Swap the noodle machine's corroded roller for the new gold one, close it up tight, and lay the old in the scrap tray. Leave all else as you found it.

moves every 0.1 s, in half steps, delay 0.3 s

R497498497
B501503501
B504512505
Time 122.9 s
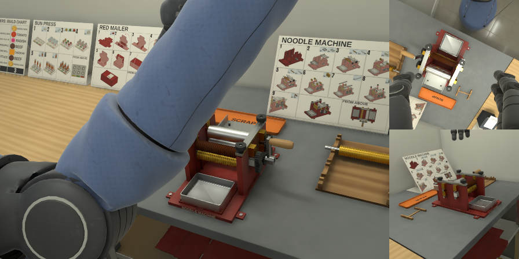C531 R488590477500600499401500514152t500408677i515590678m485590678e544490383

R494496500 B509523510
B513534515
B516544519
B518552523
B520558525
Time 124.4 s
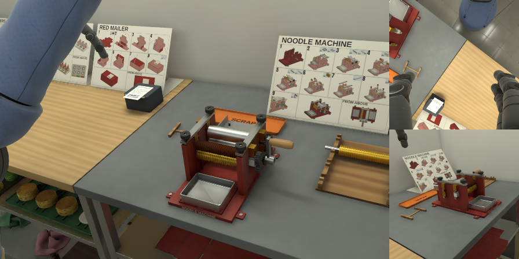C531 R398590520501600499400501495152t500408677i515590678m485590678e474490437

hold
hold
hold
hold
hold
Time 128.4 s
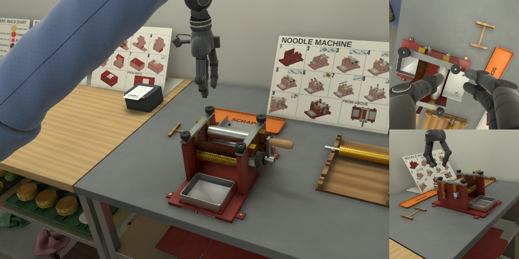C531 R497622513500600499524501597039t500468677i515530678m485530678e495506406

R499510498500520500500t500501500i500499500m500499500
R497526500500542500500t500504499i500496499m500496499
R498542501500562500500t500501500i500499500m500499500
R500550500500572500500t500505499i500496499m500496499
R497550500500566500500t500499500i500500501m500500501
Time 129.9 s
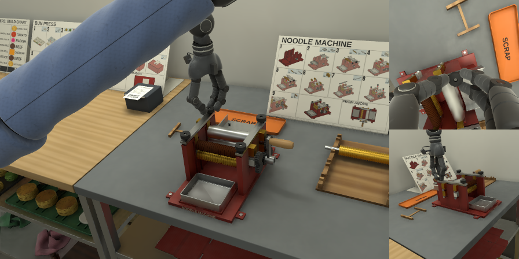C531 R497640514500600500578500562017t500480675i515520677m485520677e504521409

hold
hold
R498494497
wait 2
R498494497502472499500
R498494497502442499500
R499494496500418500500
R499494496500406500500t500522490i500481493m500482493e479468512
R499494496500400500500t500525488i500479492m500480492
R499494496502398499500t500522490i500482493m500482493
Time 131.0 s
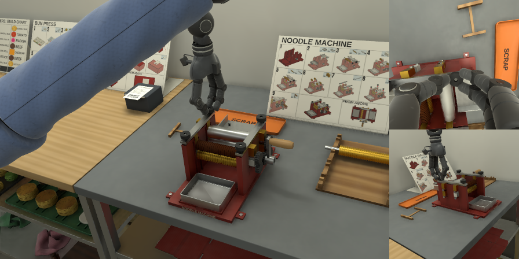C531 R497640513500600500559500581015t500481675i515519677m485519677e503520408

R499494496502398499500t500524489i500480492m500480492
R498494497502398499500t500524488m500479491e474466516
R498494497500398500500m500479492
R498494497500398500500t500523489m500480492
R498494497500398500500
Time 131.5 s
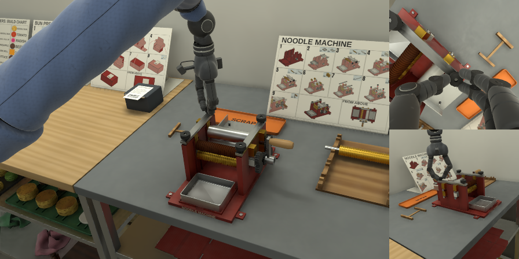C531 R497640513500600500471500596015t500481675i515518677m485519677e497511410

R498494497502400499500e469468522
R496494498502400499500
R495494496502398499500i500482492
R495494496500398500500
R496494495500406500500
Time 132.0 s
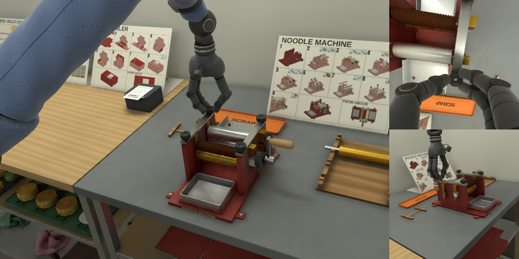C531 R498640514500600500406500534015t500481675i515518677m485519677e489500414

R496494495500440500500
R495492494500476500500
hold
hold
R496494495500462500500e484490519
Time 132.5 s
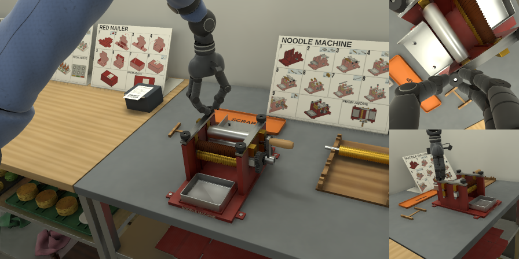C531 R498640514500600500408500462015t500481675i515518677m485519677e481493419

R496494495500422500500
R495492496500406500500
R496494498500404500500
R498494497502404499500e462478537
R498492497502402499500
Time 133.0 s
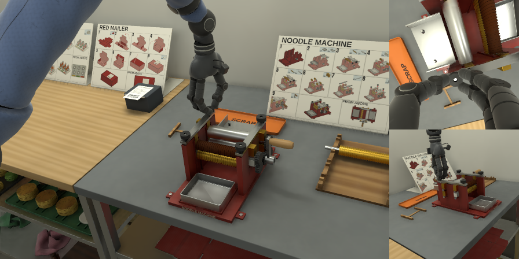C531 R498640515500600500428500431015t500480675i515518677m485518677e477489421

R498492497500402500500
R498494497500404500500
R498492497502404499500
R496492495502404499500
R496492495500404500500e477496526
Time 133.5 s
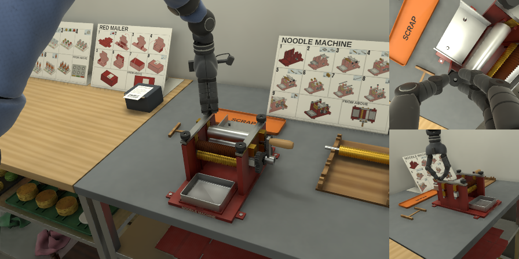C531 R497640515500600500509500400015t500480675i515518677m485518677e466482429

R498492497500402500500e495504513
R498492497502402499500e505508506
R498492494502404499500e506506505
R496492495502404499500e506508505
R498492497499410498500e507508507
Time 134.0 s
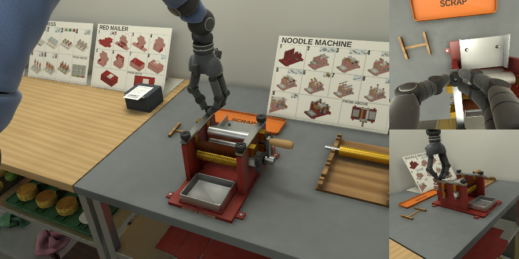C531 R497640515499600500583500444015t500480675i515518677m485518677e458479434

R498492497499442498500
hold
hold
hold
Rt500512495i500491497m500491497e518512497
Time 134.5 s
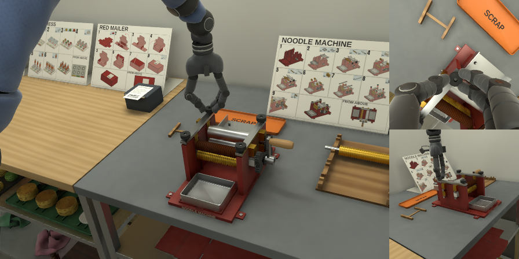C531 R496640514500600499599500511015t500480675i515518677m485518677e458478434

R499490498502502499500t500501500i500499500m500499500e528516487
R499490498502518499500t500498500i500501500m500501500e549526472
R499490498500540500500t500498500i500503500m500502500e568540464
R499492498500568500500t500497499i500504499m500503499e567542467
R499496498500588500500t500495500i500506500m500505500
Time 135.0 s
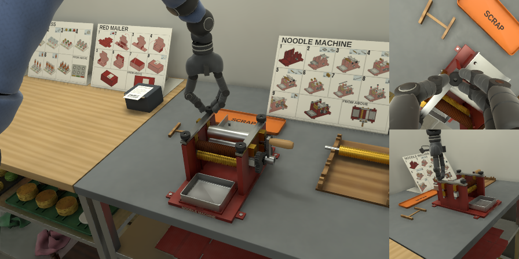C531 R496639514500600500600500509018t500479676i515519678m485520678e461479432

R498496501500598500500t500495500i500507500m500505500
R498498501498600501500t500496501i500504501
R500498500498600501500m500502501
R500498497500600500500
R500496497500600500500m500501500
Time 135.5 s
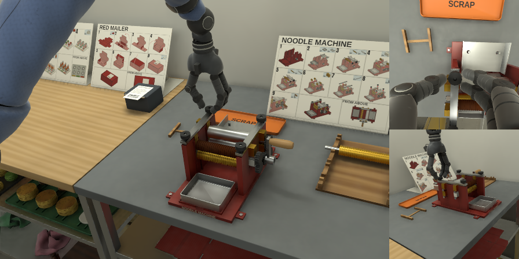C531 R497638515500600500581500441030t500473676i515526677m485525678e475487422

R498496497500600500500
R499498498500600500500
R499498498498600501500
R500498497498600501500
R499496496499600498500e526536496
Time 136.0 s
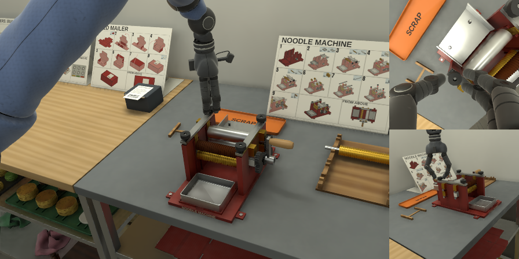C531 R497638515500600501502501400032t500472676i515527678m485527678e486497416

R499496496499600498500
R498496497500598500500
R499498496500600500500
R498498494498600501500
R496498495498594501500
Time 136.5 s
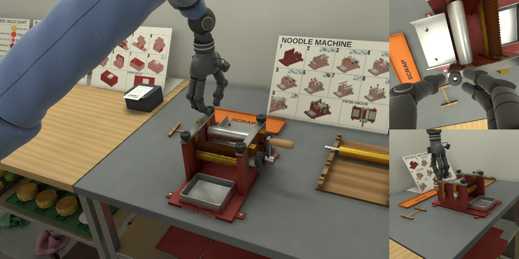C531 R498638514500600500427500432032t500472676i515527678m485527678e494506412

R496496498500590500500e511518502
R496496495500592500500
R495496494500596500500e514526499
R496498495500598500500
R496496498500598500500
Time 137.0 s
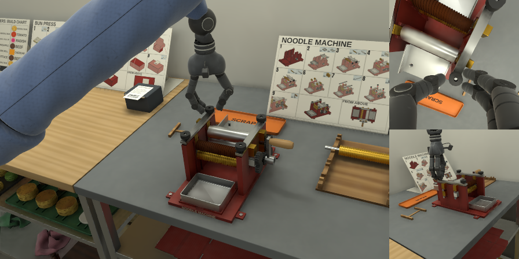C531 R498639514500600500402500522032t500472676i515527678m485527678e500515409

R496498498498600501500
R495498496498600501500
R495498496500600500500
R494496499500600500500
R494498499500600500500e512528503
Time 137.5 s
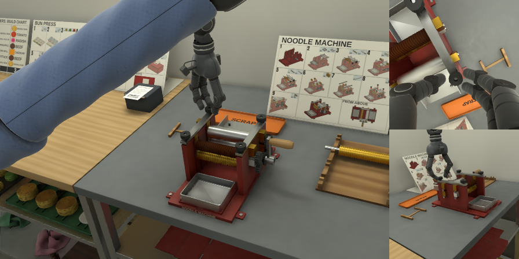C531 R497639513500600500457500591032t500472676i515527678m485527678e505523408

R496500498500600500500t500501500i500499500m500499500
R497498500500600500500t500504500i500495500m500495500
R497498500500598500500
R497500500500570500500t500504500i500495500e505514506
R496500498500530500500t500504500i500496500m500496500e496494505
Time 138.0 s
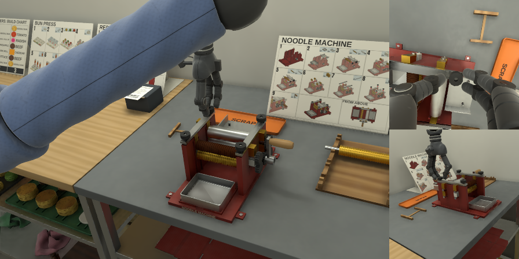C531 R497639513500600500538500592032t500472676i515526678m485527678e509531407

R498498497500484500500t500501500i500499500m500499500e485466506
R498496497500446500500t500508497i500494498m500494498
R499494496500424500500t500515494i500487495m500488496
R499496496500412500500t500522490i500482493m500483493e488476504
R499496496502404499500i500483493m500483493
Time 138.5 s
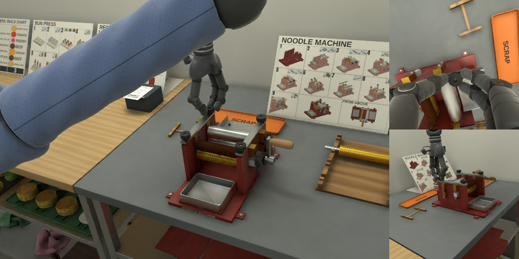C531 R497640514500600499570500571021t500477676i515522678m485521678e508530408

R499494496502402499500t500521491i500483494m500483494
R499494496500402500500t500519492i500484494m500484494
R500494497500402500500e481468511
R499494498500402500500t500518493i500485495
R499494498500404500500t500517493m500485495
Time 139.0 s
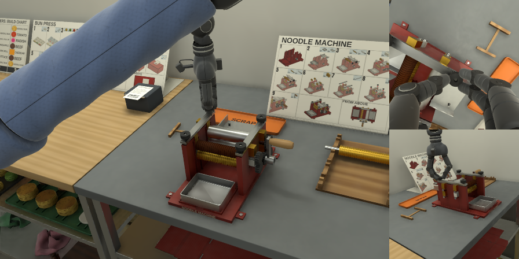C531 R497640513500600500494500600015t500481675i515519677m485519677e504522408

R499494498500410500500i500486495e491488509
R498494497502410499500t500516493i500487495m500486495
R499496496502404499500t500515494m500487495
R499494498500400500500i500488496
R499494498499398498500t500514495i500489496m500488496
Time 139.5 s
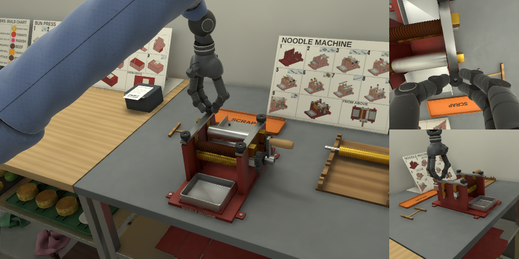C531 R498640514500600500425500566015t500480675i515518677m485519677e500514410

R499496498502396499500
R499494498502396499500t500513495m500489496
R498494497500398500500i500490497
R496496498500396500500t500512495i500491497m500490496e465464527
R497496500502396499500
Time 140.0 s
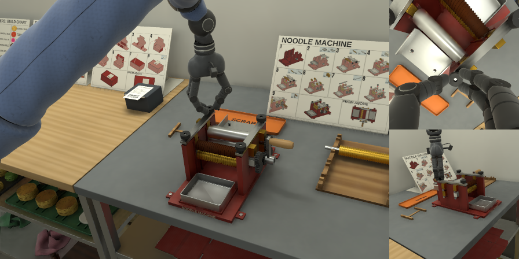C531 R498640514500600500404500471016t500480676i515518677m485519677e494506412

R496494498502396499500t500512496
R498494497500398500500t500511496m500491497
R498496497500398500500
R496496498502396499500i500492498
R496494498502396499500
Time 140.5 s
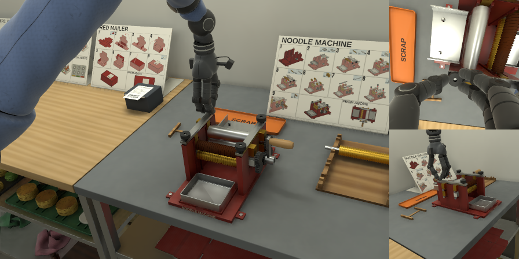C531 R497639515500600500459500409016t500479676i515518677m485518677e484495417

R498494497502396499500t500511496i500493497m500492497
R498496497500396500500t500510496e458474535
R496494495500398500500i500493497m500493497
R496494495502398499500
R498494497502398499500t500511496m500492497
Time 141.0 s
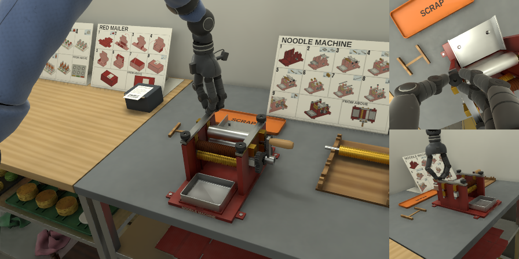C531 R497639515500600500551500414016t500479676i515518678m485518677e474487424

R496494495500396500500t500512495i500491497m500491497
R498494497500416500500t500513495i500490497m500489496
R498494497500456500500
hold
Rt500511496i500492497m500491497
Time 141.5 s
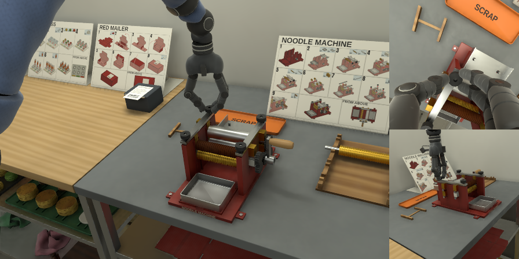C531 R496639514500600500600500491016t500479676i515519677m485519677e461480432

R498494497502500499500t500508497i500494498m500493498
Rm500494498
R496494498500500500500
Rt500504499i500497499m500496499
R499494498t500501500i500499500m500499500e516512501
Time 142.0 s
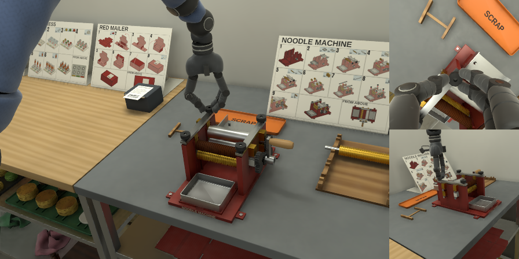C531 R496639514500600500599500511017t500479676i515519678m485519678e459478433

R499492498500508500500t500499500i500501500m500501500e534520485
R499492498500526500500t500498500i500502500m500502500e560534467
R499494498500550500500t500496499i500504499m500503499e571542461
R499494498500576500500t500494500i500506500m500505500
R498496501500594500500i500507500m500505500
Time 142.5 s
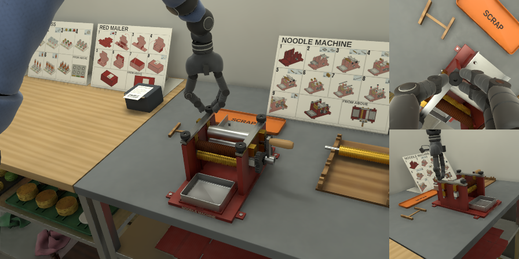C531 R496639514500600500600500506020t500478676i515520678m485521678e461479431

R497496502500600500500i500504500
R499498498500600500500
R502496499500600500500m500501500
R502496499498600501500m500501500
R499498498498600501500
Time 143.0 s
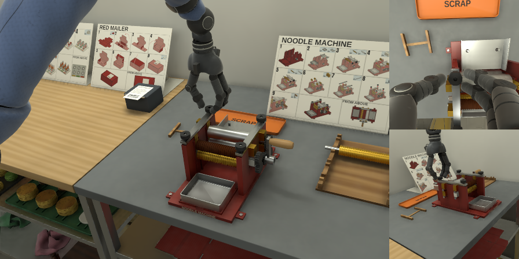C531 R497638515500600500576500435032t500472676i515527678m485526678e476488421

R499498498500600500500
R499498496499600498500
R499496496500600500500
R500496497500600500500
R500496497498600501500e528538497
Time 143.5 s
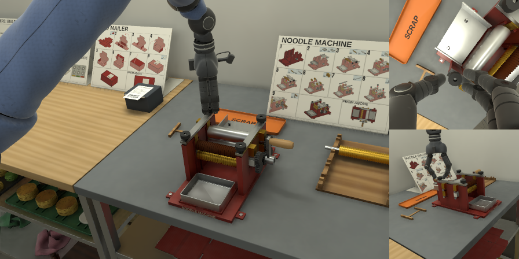C531 R497638515500600501494501400033t500472676i515527678m485527678e487498415

R498498497498600501500
R496498495500600500500
R498498494500600500500
R498496494498598501500
R499496496497592500500e516528506
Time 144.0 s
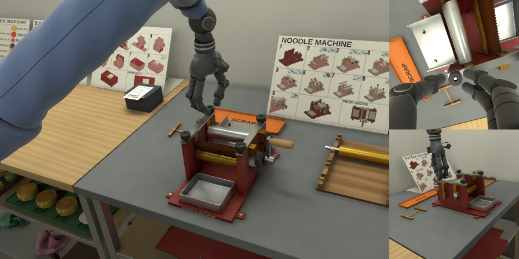C531 R498638514500600500417500445033t500472676i515527678m485527678e495507411

R498498497499588498500e507514507
R495496496500592500500
R494496495500598500500
R496498495500600500500e520536500
R498498497498600501500
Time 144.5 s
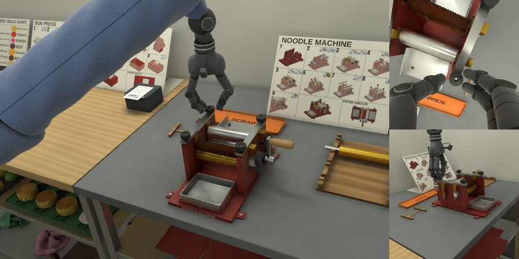C531 R498639514501600500404500528033t500472676i515527678m485527678e500515409

R494496499500600503500
R493496497500600500500
R495496496500600500500
R496498498500600500500
R494500499500600500500
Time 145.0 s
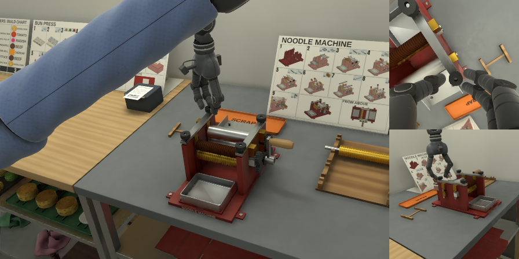C531 R497638513500600500465500593033t500472676i515527678m485527678e505523408

R496500498500600500500t500504500i500496500m500495500e509526506
R497498500500600500500
R497498500500590500500i500496500m500495500
R496498498500554500500t500504500i500496500m500495500e502508506
R496498498500512500500t500504500i500496500e490478507
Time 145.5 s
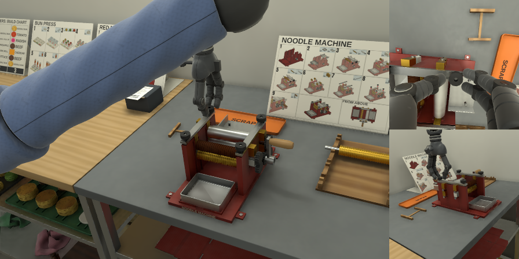C531 R497639513500600500545500589031t500472676i515527678m485526678e509532407

R498498497500468500500t500499500i500501500m500499500e483460507
R498496497500436500500t500506498i500495498m500495498
R499496496500416500500t500514494i500489496m500489495
R499496496500408500500t500522490i500482493m500482492
R498496497502404499500t500520491m500482493
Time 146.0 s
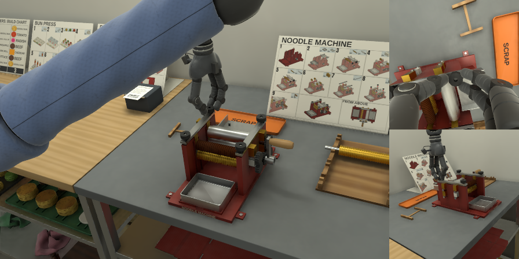C531 R497639514500600499572500570021t500477676i515522678m485520678e508529408

R498494497502402499500t500521491i500483494m500482493e484472504
R499494498500402500500i500483494m500481493
R499494498500402500500
R499494498500402500500t500520491m500482493
R498494497500406500500
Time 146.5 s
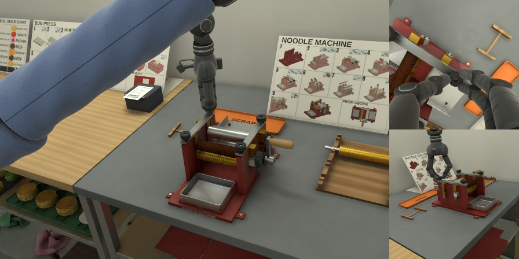C531 R497639513501600500487500599015t500481675i515520677m485519677e504521408

R498494497500412500500t500519492i500485495m500484494e493488507
R498494497500408500500t500518492i500486495
R498494497500402500500m500485494
R496494498502398499500t500517493
R496494498502396499500t500516493i500487495
